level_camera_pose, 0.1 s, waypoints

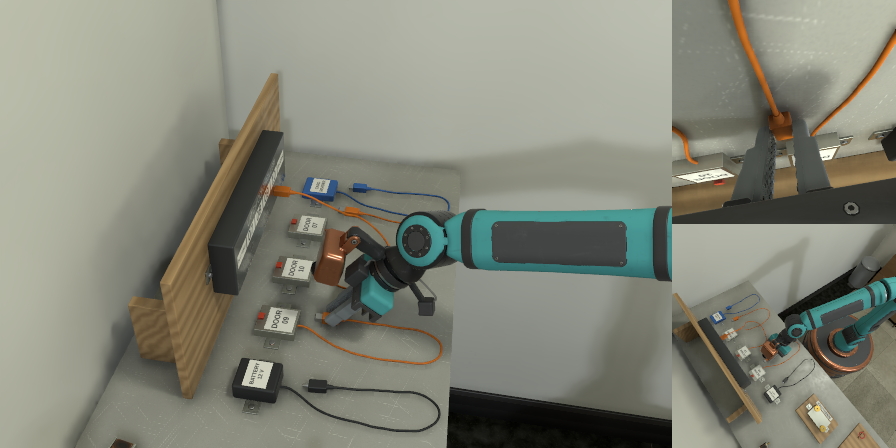R 14 828 774, -63 78 5, -9 -1 -100, 16. Camera 849, 1 64 77, 100 -2 0
R503707444437578505491499400016

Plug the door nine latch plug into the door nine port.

R503707444437577507490500401000
